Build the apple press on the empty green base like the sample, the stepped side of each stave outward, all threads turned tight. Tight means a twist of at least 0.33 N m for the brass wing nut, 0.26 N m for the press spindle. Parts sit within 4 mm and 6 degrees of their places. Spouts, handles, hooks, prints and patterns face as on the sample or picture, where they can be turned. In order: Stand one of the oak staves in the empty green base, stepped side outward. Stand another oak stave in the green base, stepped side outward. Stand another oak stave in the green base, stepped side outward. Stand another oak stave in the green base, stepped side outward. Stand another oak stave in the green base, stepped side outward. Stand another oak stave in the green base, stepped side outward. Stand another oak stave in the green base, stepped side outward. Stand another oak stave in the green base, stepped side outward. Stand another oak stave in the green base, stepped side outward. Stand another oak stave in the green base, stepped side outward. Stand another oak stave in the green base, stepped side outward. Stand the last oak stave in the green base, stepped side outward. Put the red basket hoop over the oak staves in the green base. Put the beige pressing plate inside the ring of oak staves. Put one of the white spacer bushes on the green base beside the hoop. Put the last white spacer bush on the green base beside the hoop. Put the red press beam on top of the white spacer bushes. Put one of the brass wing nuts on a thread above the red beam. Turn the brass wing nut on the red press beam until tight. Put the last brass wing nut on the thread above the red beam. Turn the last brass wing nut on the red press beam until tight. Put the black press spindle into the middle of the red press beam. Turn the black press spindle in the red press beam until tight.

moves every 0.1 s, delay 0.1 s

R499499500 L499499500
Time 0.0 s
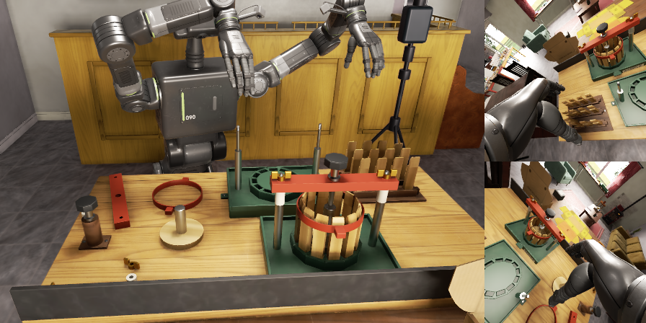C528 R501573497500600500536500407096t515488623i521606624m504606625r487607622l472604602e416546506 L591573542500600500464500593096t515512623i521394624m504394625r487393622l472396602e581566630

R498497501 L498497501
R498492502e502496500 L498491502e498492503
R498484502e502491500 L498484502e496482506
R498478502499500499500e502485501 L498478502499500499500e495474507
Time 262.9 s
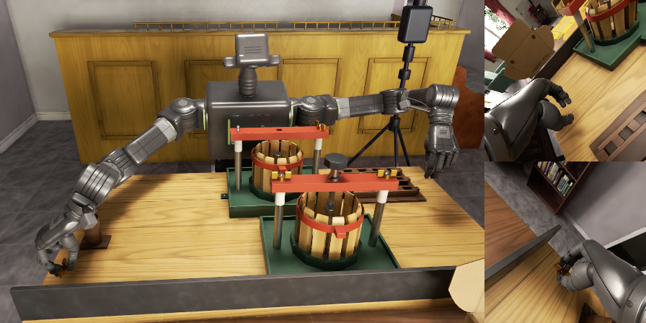C528 R400654414499600499408499461010t516532624i524556626m506556625r490540558l479539553e408635494 L638635491500600500519500598019t515471625i524436626m507436626r490460566l479461560e642614586

R537463538501461500500r500501498l500501499e471502523
R538461539501460499500e477497519
R537463538501460499500e478488518
R538461538500459499500r499502499l500501499e476476519
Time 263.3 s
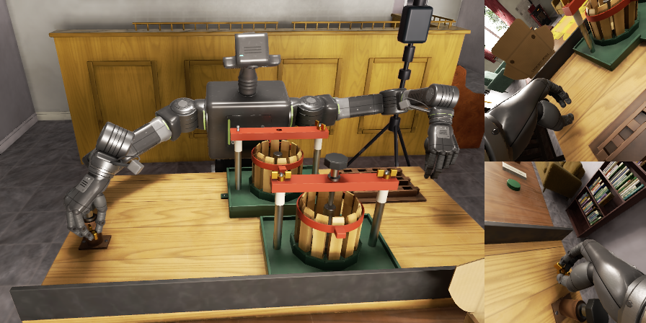C528 R415639429499600500441499419010t516532624i524556626m506556625r490541557l478540552e396636504 L638635491500600500519500598019t515471625i524436626m507436626r490460566l479461560e642614586

R538461539501459499500e477470519
R537462539501460499500e485474513
R537462538501460499500e491476508
R539463538501459499500e497480502
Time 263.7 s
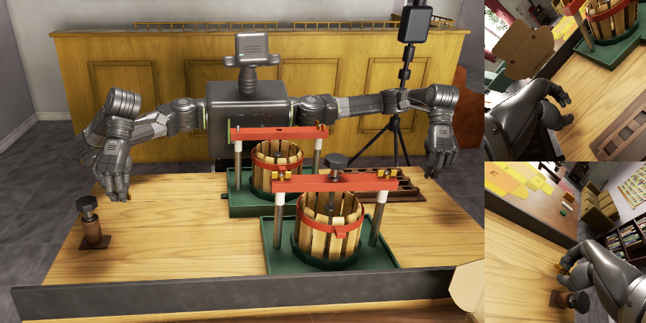C528 R431624445499600499494499400010t516532624i524556626m506556625r490543556l478541551e387625511 L638635491500600500519500598019t515471625i524436626m507436626r490460566l479461560e642613586

R540465540501457499500e500482499
R542468542501456498500e503484496
R542475543501455498500t500518494l500501500e507488492
R544481544501453499500
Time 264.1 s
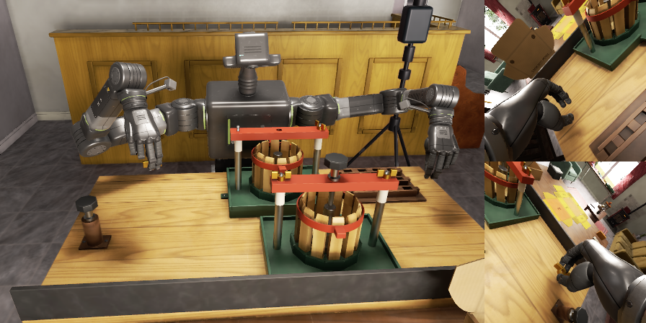C528 R447611462499600500552501415010t516532624i524556626m506556625r490543556l478541551e387618511 L638635490500600500519500598019t515471625i524436626m507436626r490460566l479461560e642614586

R544486544500452499500e516495483
R545489545501452499500e518491482
R545490545501452499500e523493478
R545491545501452499500
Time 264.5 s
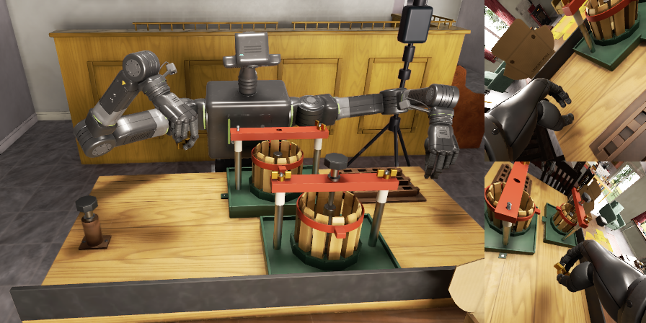C528 R466606480498600499594502466010t515532624i524556626m506556625r489543556l478542551e393615505 L638635490500600500519500598019t515471625i524436626m507436626r490460566l479461560e642613586

R544491544501453498500
R544491545502453499500
R543491544502454499500
R541491541501458499500
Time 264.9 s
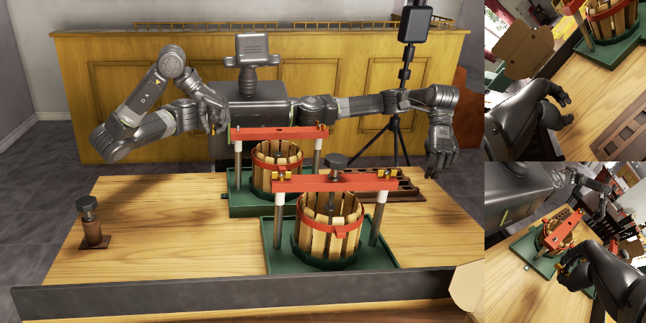C528 R484603498499600499595501532010t515532624i524556626m506556625r489543556l478542551e409613492 L638635490500600500519500598019t515471625i524436626m507436626r490460566l479461560e642614586

R533493534501464499500
R525495527501472500500
R516500518501482500500
R508507510500490499500t499517494i497489496m500492496
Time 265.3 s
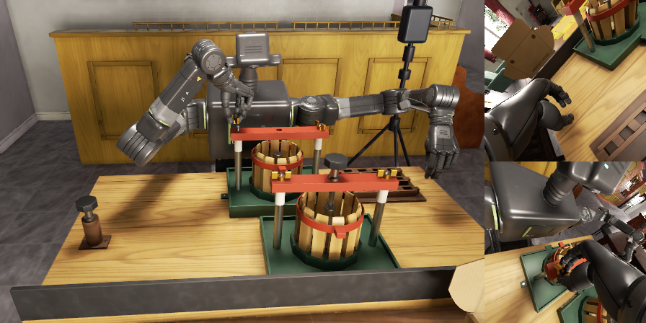C528 R497601511499600500570501572010t515532624i524556626m506556625r489543556l478542551e431611484 L638635490500600500519500598019t515471625i524436626m507436626r490460566l479461560e642614586

R502508505
R499504502
hold
hold
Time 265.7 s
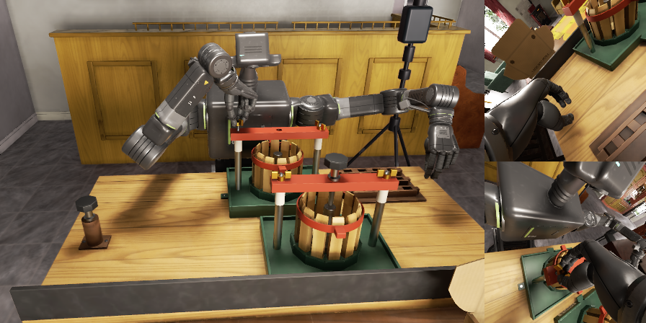C528 R498604512500600500565500576010t514531624i523556626m507556625r489543556l478542551e435612483 L638635490500600500519500598019t515471625i524436626m507436626r490460566l479461560e642614586

hold
R500497501
R501497502501500500500t502519494i498490496
R501499502
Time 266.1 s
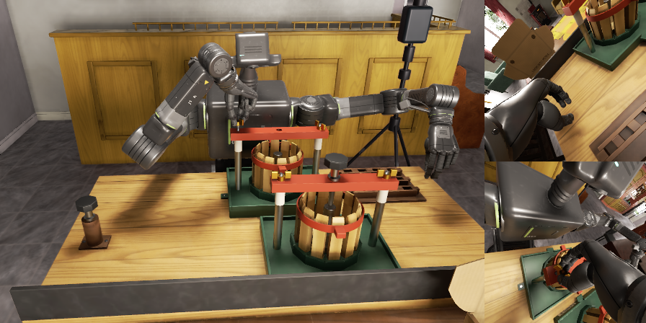C528 R499604512500600500566500575010t514531624i523556625m507556625r489543556l478542551e435612483 L638635490500600500519500598019t515471625i524436626m507436626r490460566l479461560e642614586

R500502501t502516495i499491497m499493497
R499505501
R498506501
R498508501
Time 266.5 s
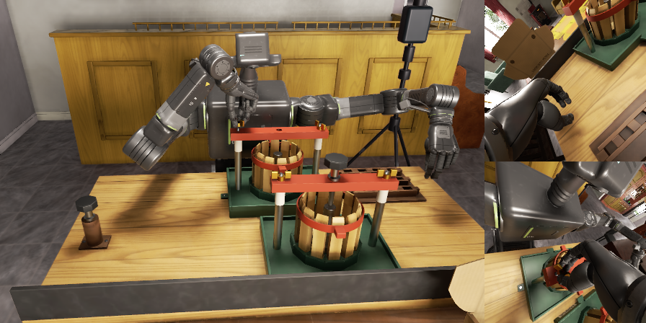C528 R499605513500600501566500576010t514531624i525556626m507556625r489543556l478542551e435613483 L638635490500600500519500598019t515471625i524436626m507436626r490460566l479461560e642614586

R499508501
R499505501
hold
hold
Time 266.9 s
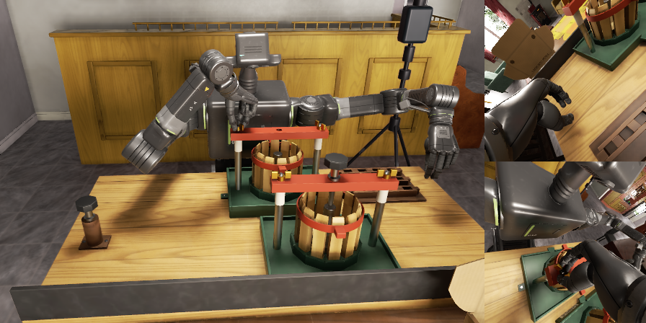C528 R499608513500600501566499575010t515531624i525555626m507556625r489543556l478542551e434616483 L638635490500600500519500598019t515471625i524436626m507436626r490460566l479461560e642614586

R499500501499511500500e487495503
R499500500499525500500
R499500500500539500500
R499500500500548500500t502519494i497490496m499492496
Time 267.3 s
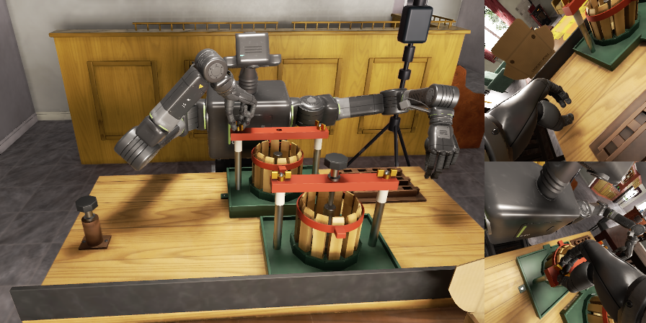C528 R499608513500600500581500558010t514531624i525555626m507556625r489543556l478542551e429614484 L638635491500600500519500598019t515471625i524436626m507436626r490460566l479461560e642614586

R499500499499553500500
R498500499499553500500
R498499500500553499500
R498500500500552499500
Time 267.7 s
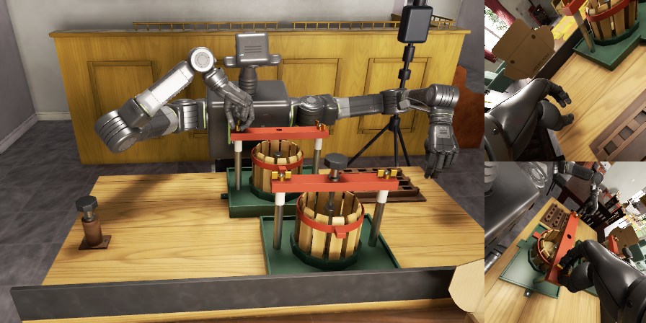C528 R499608512500600500599500488010t514531624i524555626m506556625r489543556l478542551e415604491 L638635491500600500519500598019t515471625i524436626m507436626r490460566l479461560e642614586

R497500500499544500500
R497499500499534500500t503514496i498492497m500494497
R498499500500519500500t501504499i499497499m500498499
Rt500499500i499500500m500501500
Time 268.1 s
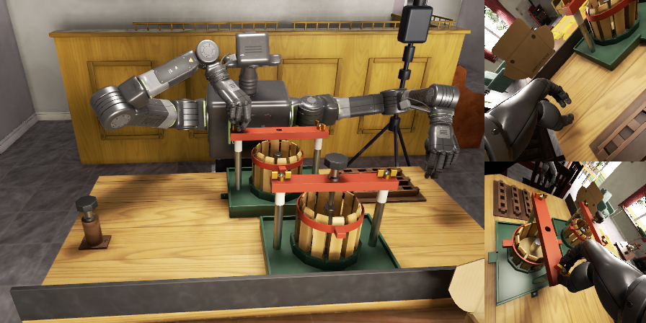C528 R499608512500600499577499436010t514531624i525556626m506557625r489543556l478542551e412590497 L638635491499600500519500598019t515471625i524436626m507436626r490460566l479461560e642614586

R498500500t500499500i500501500
R498500500500500500500t500498500i500501500m500501500
Rt500498500i500502500m500502500
Rt500495500i500506499m500507500r500499501l500499501
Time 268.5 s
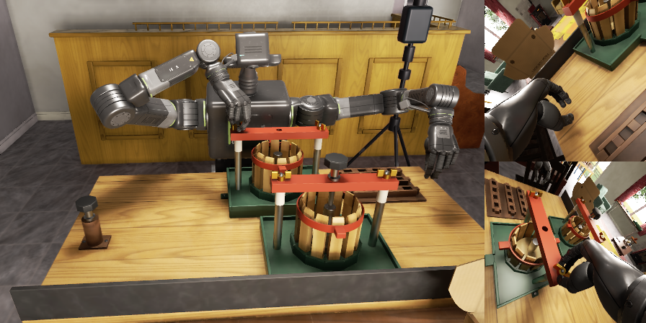C528 R499608512500600500575499434015t514529624i525558626m506558625r489543556l478542551e412588497 L638635491500600500519500598019t515471625i524436626m507436626r490460566l479461560e642614586

Rt500490500i500516499m500513500r500499502l500500503
Rt501488500i499517499m500515500r500498506l501499504
Rt501493500i499511500m500510500r500499504l501498506
Rt501498500i499503500r501498504
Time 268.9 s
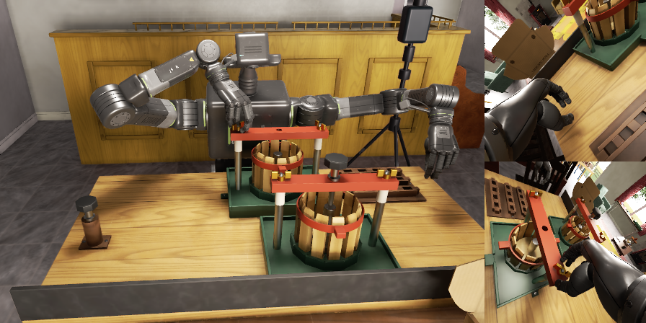C528 R499608512500600500576500434041t515518624i524574625m506573625r490541560l478541554e412588497 L638635490500600500519500598019t515471625i524436626m507436626r490460566l479461560e642614586

Rt500501500r501498503l500500502
Rr500499503l501500502
R499498502
R499497502
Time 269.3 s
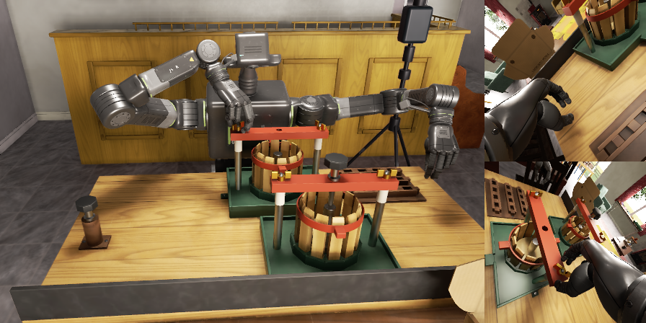C528 R499608512500600500576500435042t515518624i524575625m506575625r490539564l478540558e412588497 L638635491500600500519500598019t515471625i524436626m507436626r490460566l479461560e642614586

R499496502r500501501l500499501
R499496502500500501500r500501501
R502497502r500501501
R507498502
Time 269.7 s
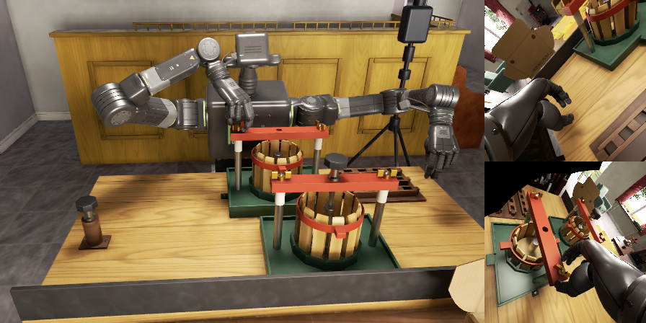C528 R499607512499600500576500435042t515518624i524575625m506575625r490540565l478539560e413588497 L638635491500600500519500598019t515471625i524436626m507436626r490460566l479461560e642614586

R510499502
R512499502
R513499500
R513500498
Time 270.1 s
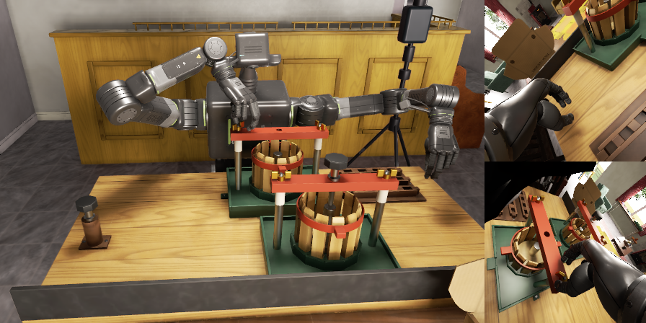C528 R503607513499600500576500435042t515518624i524575625m506575625r490540566l478539560e417585496 L638635491500600500519500598019t515471625i524436626m507436626r490460566l479461560e642614586

R512500495
R510499492
R506499487t501503500
R502500485t501504500
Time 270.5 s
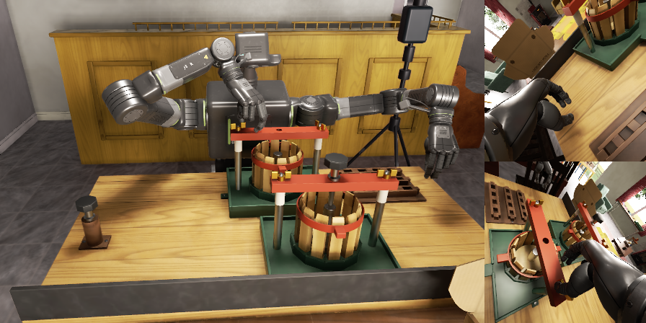C528 R508607510499600500576501435046t514515625i524575625m506575625r490540566l478539560e422584494 L638635491500600500519500598019t515471625i524436626m507436626r490460566l479461560e642614586

R498500485t501506499
R493499486t499506499
R489499489t498506499
R485499492t496504500
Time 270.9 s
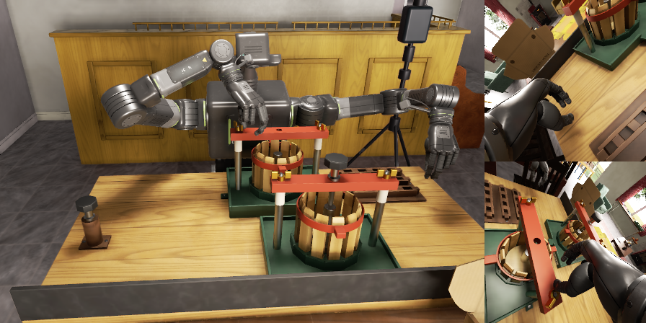C528 R508607504499600500576500434041t518519624i524575625m506575625r490540566l478539560e421587493 L638635491500600500519500598019t515471625i524436626m507436626r490460566l479461560e642614586

R483500497
R483500502t495499500
R484500507t496496500e486499508
R487500511t497494500e489499506
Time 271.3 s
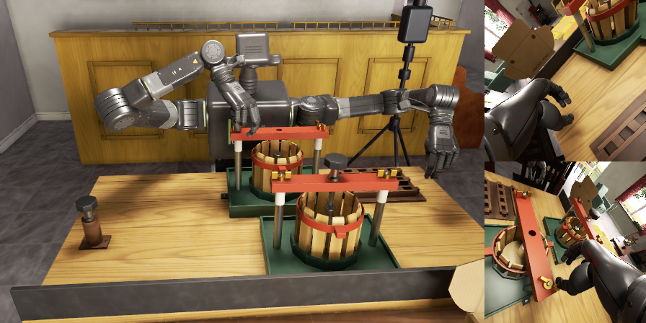C528 R502607503499600500575500434036t515524624i524575625m506575625r490540566l478539560e415590495 L638635490500600500519500598019t515471625i524436626m507436626r490460566l479461560e642614586

R491499515t498493501e495497504
R495499516t499493501e498495503
R500499516t501494501e503492502
R504500516t502495500
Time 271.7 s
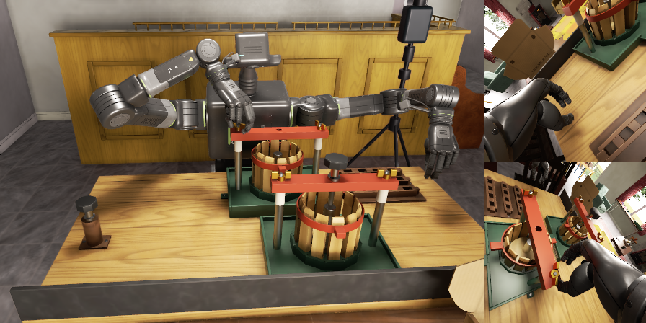C528 R499607508499600500576500434041t512519624i524575625m506575625r490540566l478539560e412589497 L638635490500600500519500598019t515471625i524436626m507436626r490460566l479461560e642614586

R509499513t503496500
R512499509
R514499505t504499500
R514499501t505501500
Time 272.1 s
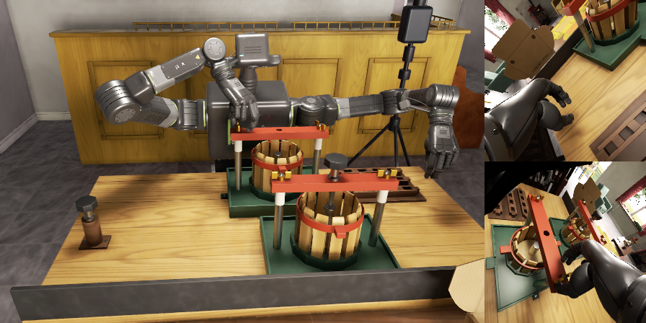C528 R503607513499600500576500435046t512514624i524575625m506575625r490540566l478539560e416585497 L638635490500600500519500598019t515471625i524436626m507436626r490460566l479461560e642614586

R513499495t505503500
R511499491t504504500
R507499488t503506500
R503499486t502507500
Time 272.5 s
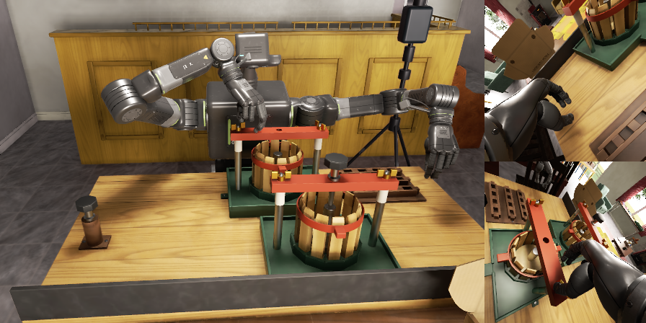C528 R508607510499600500576501435047t516513624i524575625m506575625r490540566l478539560e421584495 L638635491500600500519500598019t515471625i524436626m507436626r490460566l479461560e642614586

R498500485t500507500
R494500486t499507500
R489500488t497506500
R486499492
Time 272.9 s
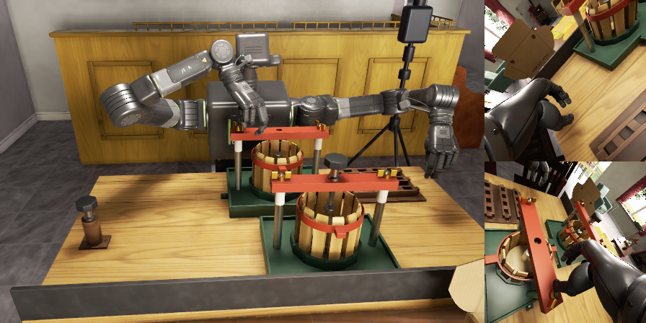C528 R508607504499600500576500435041t519519625i524575625m506575625r490540566l478539560e420587494 L638635491500600500519500598019t515471625i524436626m507436626r490460566l479461560e642614586

R483499496t495502499
R483500501t495499499
R484500506t495497500
R486500511t496495500
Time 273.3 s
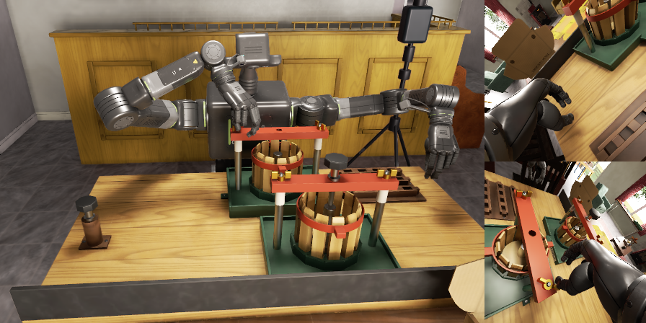C528 R502607503499600500575500434035t516525624i524575625m506575625r490540566l478539560e415590495 L638635490500600500519500598019t515471625i524436626m507436626r490460566l479461560e642614586

R490499514t497493501
R495499516t498492501
R500499517t500493501
R504500516t501494500
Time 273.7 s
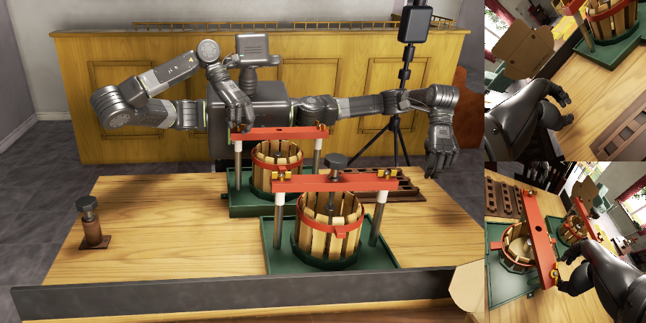C528 R499607508499600500576500434040t512520624i524575625m506575625r490540566l478539560e412589497 L638635490500600500519500598019t515471625i524436626m507436626r490460566l479461560e642614586

R508499513t502495500
R511499510t503497500
R514499505t505499500
R514499501t505501500
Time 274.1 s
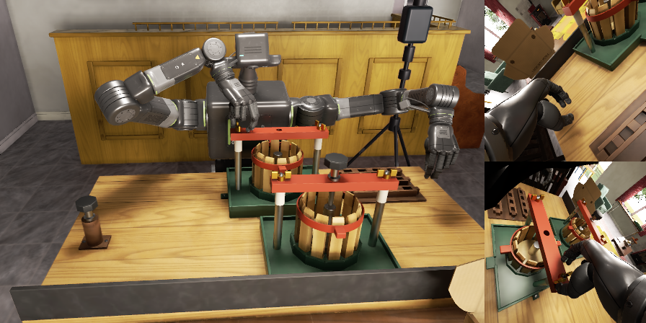C528 R503607513499600500576500435046t511514624i524575625m506575625r490540566l478539560e416586496 L638635490500600500519500598019t515471625i524436626m507436626r490460566l479461560e642614586

R513499496t505502500
R511499492t504504500
R508500488t504505500
R504500486t503506500
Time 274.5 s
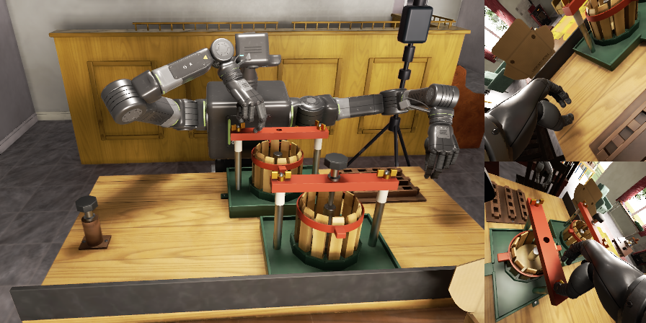C528 R508607510499600500576501435047t516513624i524575625m506575625r490540566l478539560e421584495 L638635491500600500519500598019t515471625i524436626m507436626r490460566l479461560e642614586

R499499486t501507500
R494499486t499508500
R490499488
R486500491t496506499e485507503
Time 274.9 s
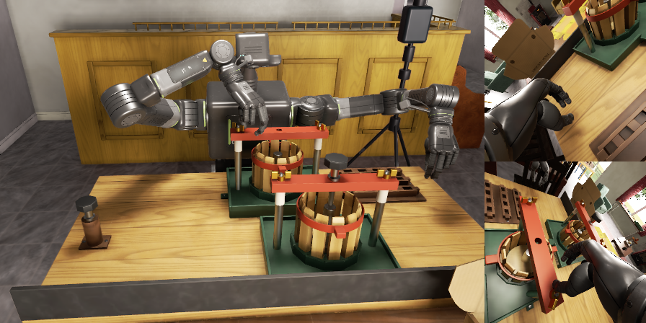C528 R508607505499600500576500435042t520518625i524575625m506575625r490540566l478539560e421587494 L638635491500600500519500598019t515471625i524436626m507436626r490460566l479461560e642614586

R484500495t495503499e484505505
R483500500t494500500
R483500506t494497500
R485500510t495495501
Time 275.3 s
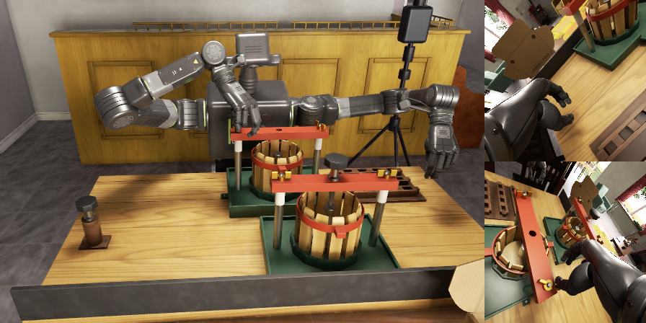C528 R502607503499600500575500434035t516525624i524575625m506575625r490540566l478539560e415589495 L638635491500600500519500598019t515471625i524436626m507436626r490460566l479461560e642614586

R489499513t497494501
R494499516t499493501
R499499517t500493500
R503499516t502494500
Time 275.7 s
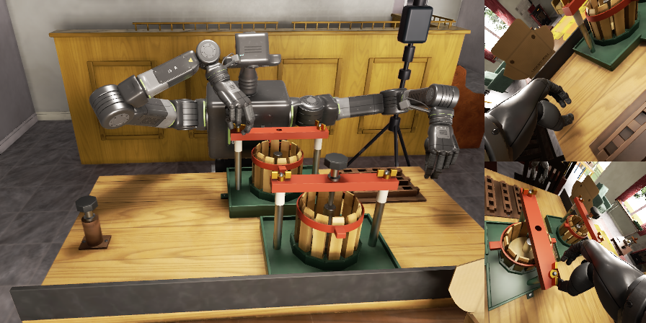C528 R499607508499600500576500435039t512521624i524575625m506575625r490540566l478539560e411589497 L638635490500600500519500598019t515471625i524436626m507436626r490460566l479461560e642614586

R506499512t503495500
R506499509
Rt504498500
Rt504500500
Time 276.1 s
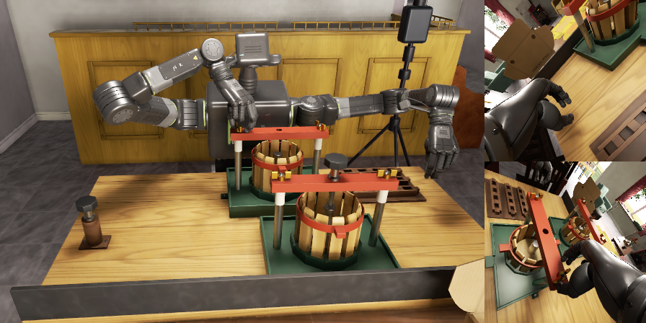C528 R501607512499600500576500435045t512515624i524575625m506575625r490540566l478539560e414586497 L638635490500600500519500598019t515471625i524436626m507436626r490460566l479461560e642614586

Rt504501500
Rt504502501
hold
Rt504502500
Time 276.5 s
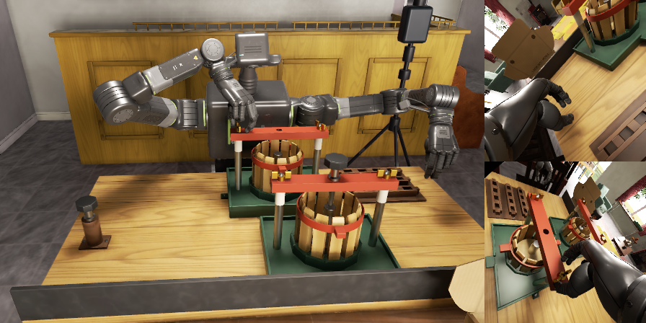C528 R501607512499600500576500435045t514516625i524575625m506575625r490540566l478539560e414586497 L638635490500600500519500598019t515471625i524436626m507436626r490460566l479461560e642614586

Rt503502500
Rt503503500
hold
Rt502503500
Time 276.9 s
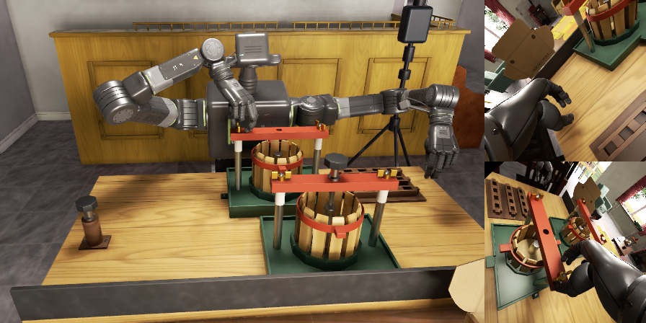C528 R501607512499600500576500435043t516517625i524575625m506575625r490540566l478539560e415586497 L638635490500600500519500598019t515471625i524436626m507436626r490460566l479461560e642614586

hold
hold
R502499502t501502499
R505499503t501503499
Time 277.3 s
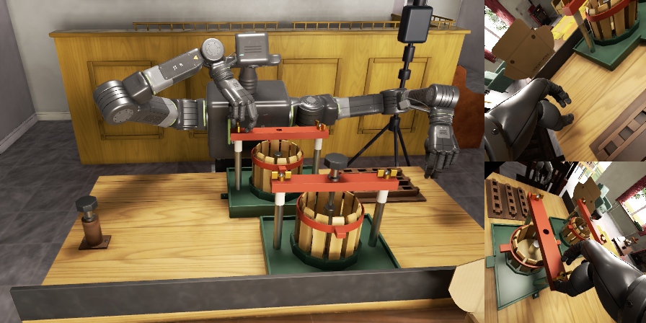C528 R501607512499600500576500435043t516518625i524575625m506575625r490540566l478539560e415586497 L638635491500600500519500598019t515471625i524436626m507436626r490460566l479461560e642614586

R508499503
R511499501t501502500
R512499498t501502500
R512499494
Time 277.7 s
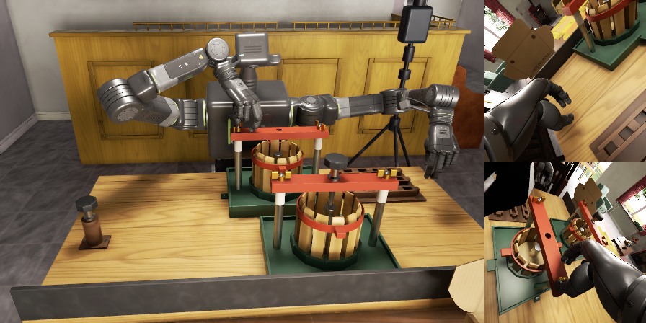C528 R505607513499600500576501435043t515518624i524575625m506575625r490540566l478539560e418584496 L638635491500600500519500598019t515471625i524436626m507436626r490460566l479461560e642614586

R509499491
R506499489
R502499487t500504500
R498500487t499504500
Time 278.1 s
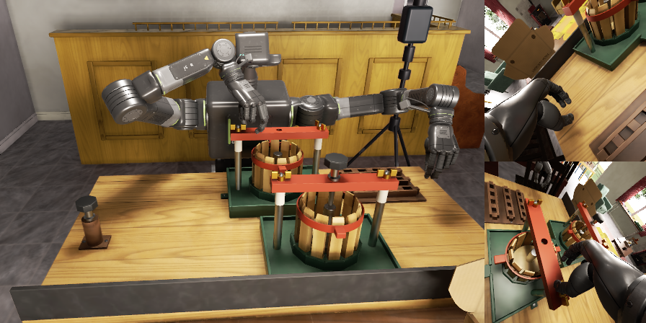C528 R509607509499600500576501435043t517517624i524575625m506575625r490540566l478539560e421584495 L638635491500600500519500598019t515471625i524436626m507436626r490460566l479461560e642614586

R494500487
R491499489t498504500
R488499492t497503500
R486499495t496501499
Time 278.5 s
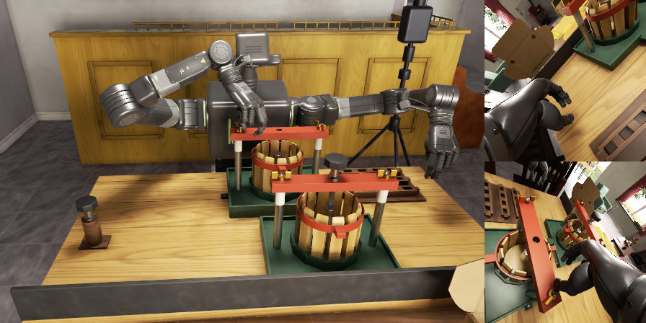C528 R507607504499600500575500434039t518521625i524575625m506575625r490540566l478539560e419587494 L638635491500600500519500598019t515471625i524436626m507436626r490460566l479461560e642614586

R485500499t495499499
R485500503t495497500
R486500507t496495500
R489499510t497493501
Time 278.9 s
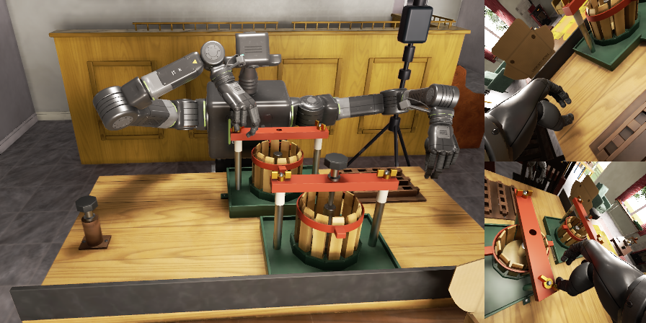C528 R502607503499600500575500434036t515524624i524575625m506575625r490540566l478539560e414589496 L638635490500600500519500598019t515471625i524436626m507436626r490460566l479461560e642614586

R492499511t498493501
R495499510t499492501
R497500508t501491501
Rt503490501
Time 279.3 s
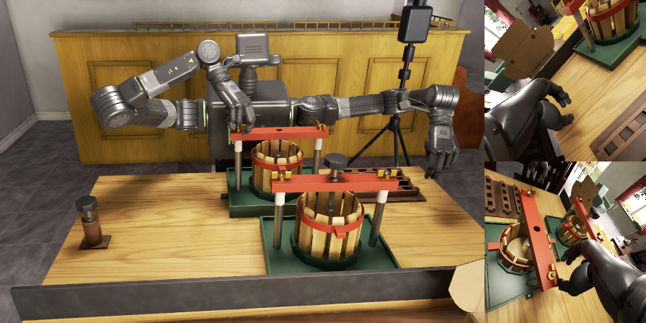C528 R499607506499600500576500435037t511523624i524575625m506575625r490540566l478539560e412589497 L638635490500600500519500598019t515471625i524436626m507436626r490460566l479461560e642614586

Rt504489501
Rt505489501
Rt505488501
Rt506488501
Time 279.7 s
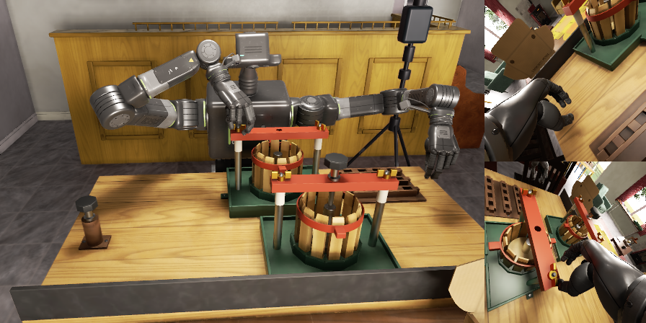C528 R499607507499600500576500435039t512522624i524575625m506575625r490540566l478539560e412589497 L638635490500600500519500598019t515471625i524436626m507436626r490460566l479461560e642614586

Rt506488501
Rt506488501
Rt506488500
Rt506487500
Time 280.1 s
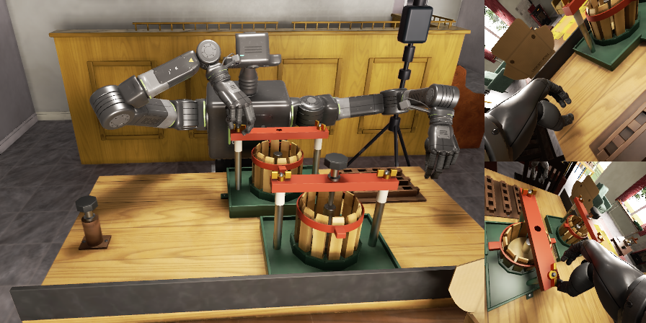C528 R499607506499600500576500435040t513520624i524575625m506575625r490540566l478539560e412589497 L638635490500600500519500598019t515471625i524436626m507436626r490460566l479461560e642613586

Rt507488500
R498499505t507488501
R498499508
R500499511
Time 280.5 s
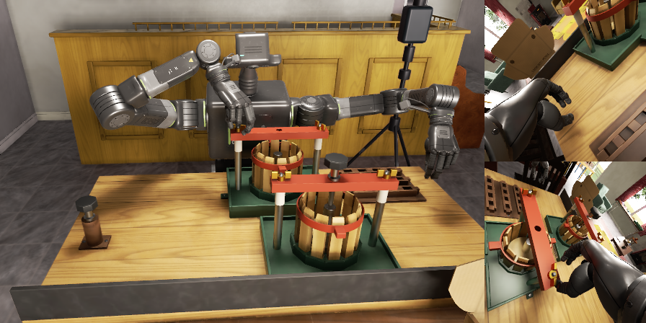C528 R499607507499600500576500435043t514518624i524575625m506575625r490540566l478539560e412589497 L638635490500600500519500598019t515471625i524436626m507436626r490460566l479461560e642613586

R502500513
R503500513t508489500
R504500512
R503500510t512489501
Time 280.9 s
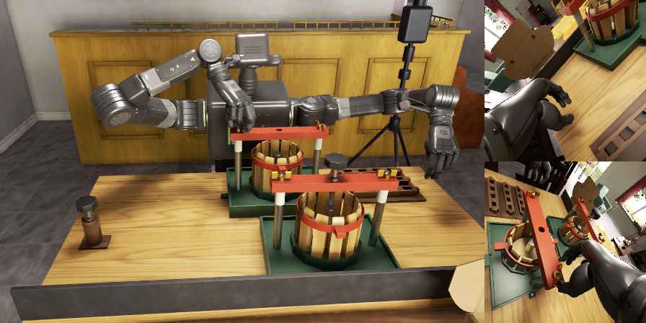C528 R500607509499600500576500435042t510519624i524575625m506575625r490540566l478539560e413587497 L638635490500600500519500598019t515471625i524436626m507436626r490460566l479461560e642613586

Rt515489501
Rt517489501
Rt519489501
Rt520489501
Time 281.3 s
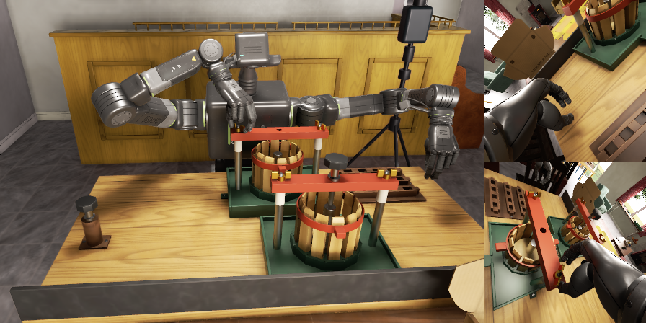C528 R500607510499600499576500435042t508518624i524575625m506575625r490540566l478539560e414587497 L638635490500600500519500598019t515471625i524436626m507436626r490460566l479461560e642613587

R500499505t522489501
R497499499t523490500
R495498495t513499501i500497500m500496500
R496493497t504508500i500491500m500495500e496499503
